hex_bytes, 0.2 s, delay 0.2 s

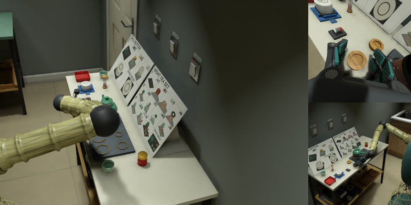R -287 1062 1444, 42 58 70, 86 -1 -52, 74. Base. Camera 1099, 4 57 82, 100 -7 0

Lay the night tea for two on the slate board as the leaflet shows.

7F88037FD80080080094D800800800
